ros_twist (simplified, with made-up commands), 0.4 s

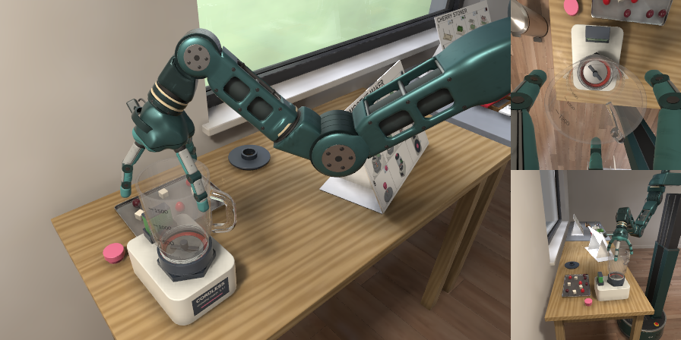R 458 399 298, 0 -1 -100, -42 -91 0, 148, tips 0 -84 152, 73 42 152, -73 42 152. Base. Camera -83 641 742, 63 -50 -59, -63 -77 -2

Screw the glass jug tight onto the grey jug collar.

twist: {linear: {x: 0.000, y: 0.000, z: 0.020}, angular: {x: 0.00, y: 0.00, z: 0.00}}
gripper: {position: 0.148}
thumb: {thumb_x: 0.000, thumb_y: 0.000, thumb_z: 0.000}
index: {index_x: 0.000, index_y: 0.000, index_z: 0.000}
middle: {middle_x: 0.000, middle_y: 0.000, middle_z: 0.000}
cmd_vel: {linear: {x: 0.000, y: 0.000}, angular: {z: 0.000}}
